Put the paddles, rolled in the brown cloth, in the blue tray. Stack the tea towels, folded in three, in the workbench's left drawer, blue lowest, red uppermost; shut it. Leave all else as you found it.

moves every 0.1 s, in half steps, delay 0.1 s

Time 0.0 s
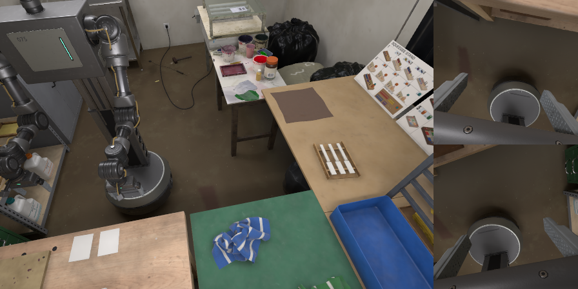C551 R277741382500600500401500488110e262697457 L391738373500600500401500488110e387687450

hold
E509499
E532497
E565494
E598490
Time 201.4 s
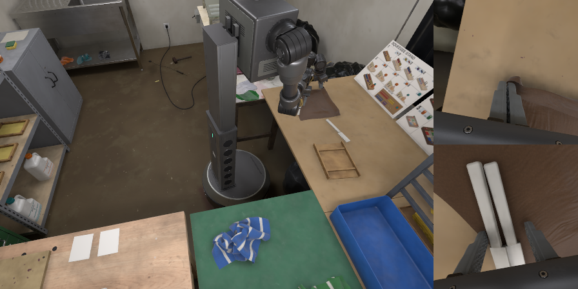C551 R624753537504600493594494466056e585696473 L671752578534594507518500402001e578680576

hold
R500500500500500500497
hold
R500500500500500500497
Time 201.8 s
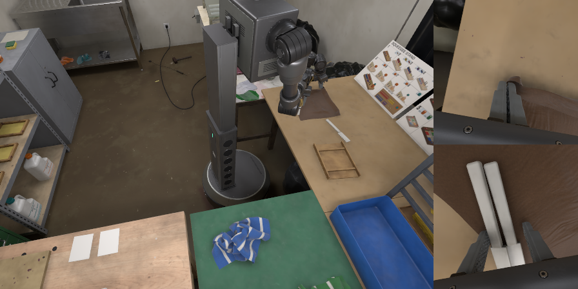C551 R624753537504600493594494466050e585696473 L671752578534594507518500402001e578680576

hold
R500500500500500500497
hold
R498500499500500500497
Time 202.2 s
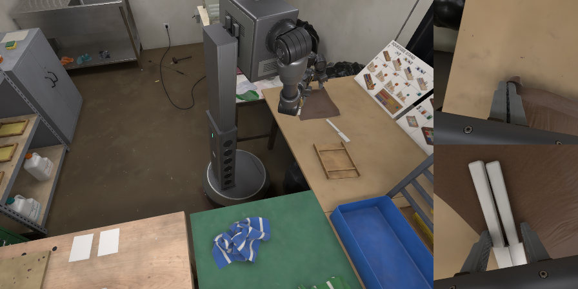C551 R624753537504600493594494465044e585696473 L671752578534594507518500402001e578680576

hold
R500500500500500500497
hold
R500498500500500500497
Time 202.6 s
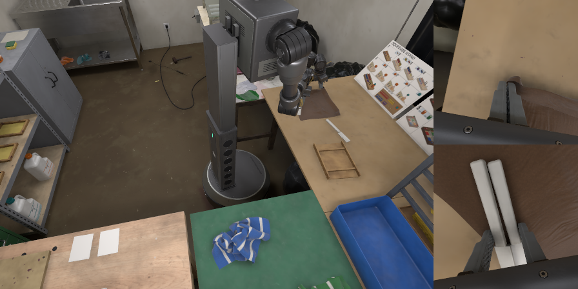C551 R624753537504600493594494465038e585696473 L671752578534594507518500402001e578680576

hold
hold
hold
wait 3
R500502500
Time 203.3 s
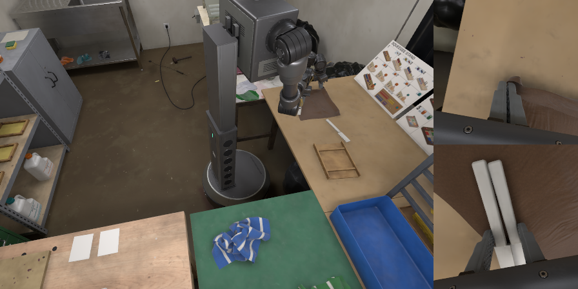C551 R624753537504600493594494465037e585696473 L671752578534594507518500402001e578680576

hold
hold
hold
R500500500500500500497
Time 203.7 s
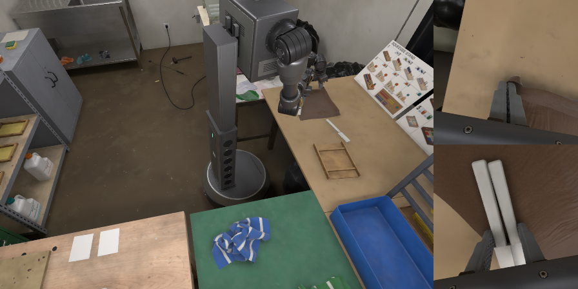C551 R624753537504600493594494465036e585696473 L671752578534594507518500402001e578680576

R500500500500500500496
hold
hold
hold
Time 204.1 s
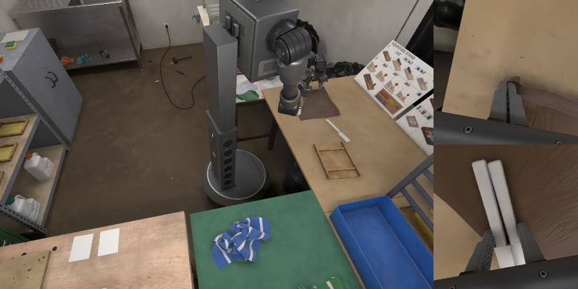C551 R624753537504600493594494465036e585696473 L671752578534594507518500402001e578680576

R500500500500500500508
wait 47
R500496500
R502492501
R504490501
R506492500500498500500
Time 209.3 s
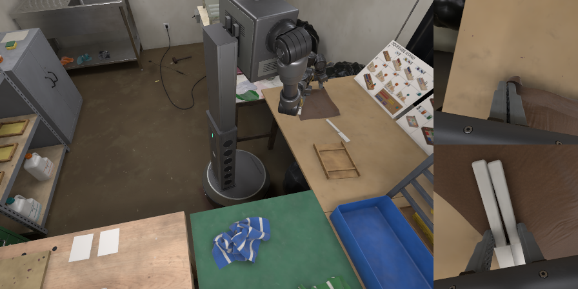C551 R624752537504600493594494465036e585696473 L671752578534594507518500402001e578680576

R514494501498490499500
R523498502498480499500
R526498504498476499500
R527500502498476499500
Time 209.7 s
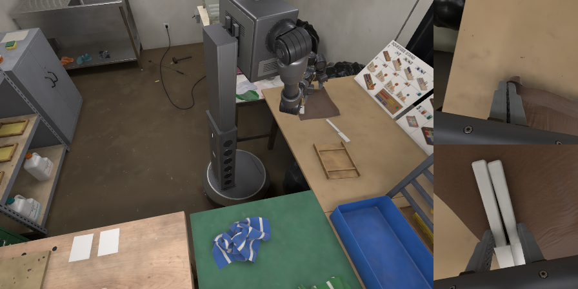C551 R628751538505600492597493475036e587696474 L671752578534594507518500402001e578680576

R527500502498474499500
R527498502498474499500
R527498502498476499500
R527500502498476499500
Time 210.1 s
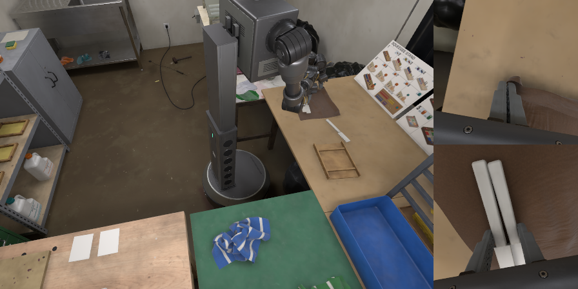C551 R635751538507599492600493496036e591694476 L671752578534594507518500402001e578680576

R526500504498476499500
R526500504498478499500
R516502502500486500500
R504506500
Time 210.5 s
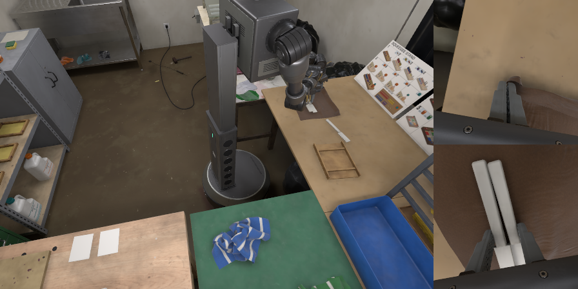C551 R640751539509599492599493512036e594692477 L671752578534594507518500402001e578680576

R498508499
R500508500
R500504500
hold
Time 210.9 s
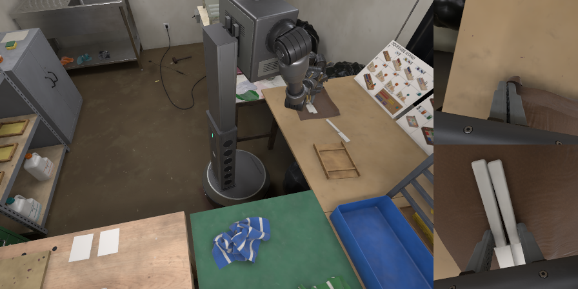C551 R640753539509599492599492512036e594692477 L671752578534594507518500402001e578680576

hold
hold
hold
hold
hold
hold
hold
hold
hold
R500500500
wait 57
R500500500500500500504
hold
hold
hold
hold
hold
hold
hold
hold
hold
hold
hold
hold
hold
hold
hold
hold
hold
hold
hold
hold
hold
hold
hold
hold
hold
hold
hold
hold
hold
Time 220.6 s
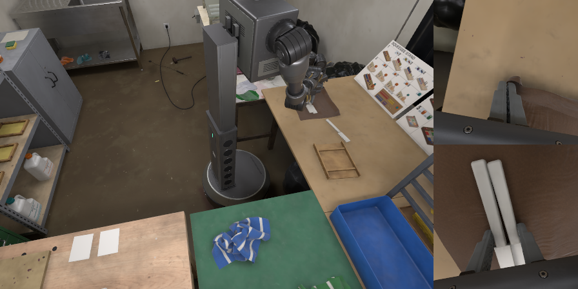C551 R640753539509599492599492512035e594692477 L671752578534594507518500402001e578680576

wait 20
R500500500500500500517
hold
hold
hold
hold
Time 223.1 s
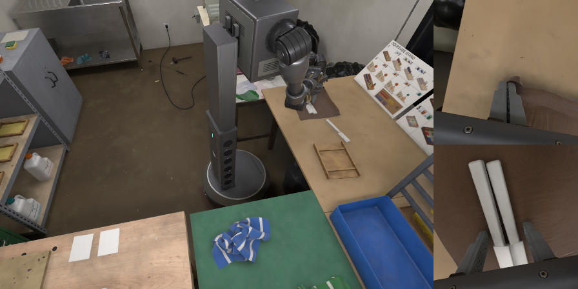C551 R640753539509599492599492512052e594692477 L671752578534594507518500402001e578680576

hold
R500490500
R501472498
R500460496500500500497
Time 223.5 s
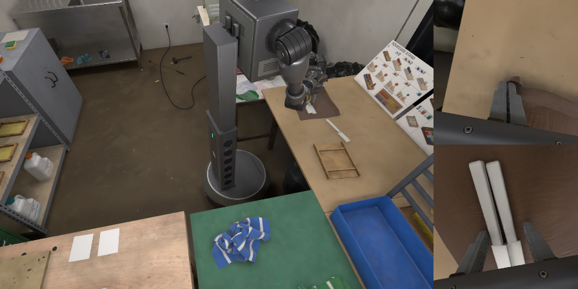C551 R640751539509599492599492512052e594692477 L671752578534594507518500402001e578680576

R500456496
R510462480499498502500
R526476450501492503500
R539490423502488505497
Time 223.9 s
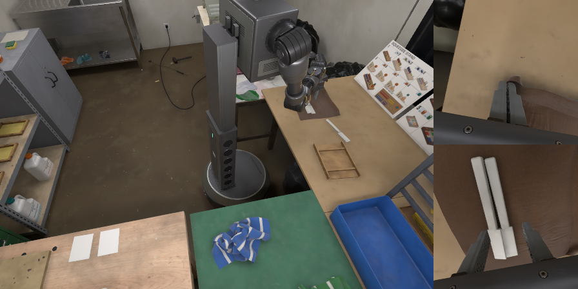C551 R641742536508599493599493513049e594693476 L671752578534594507518500402001e578680576

R542494414504486506500
R542492414504488506500
R542492414502488505500
R538496418503488503497
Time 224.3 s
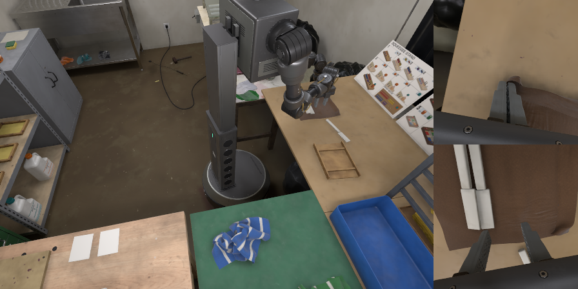C551 R651741517504600496597497523046e591696470 L671752578534594507518501402001e578680576

R534502423501490503500
R532508424501494503500
R530508428501494503500
R530508428501494503500
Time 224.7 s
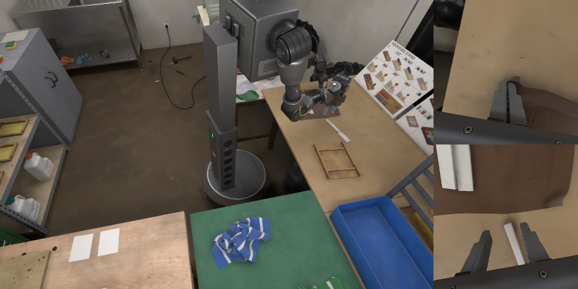C551 R658741500502600499596499529043e589697466 L671752578534594507518500402001e578680576

R530508428499494502500
R530508428500494500497
R530508428502494501500
R523506442501494503500
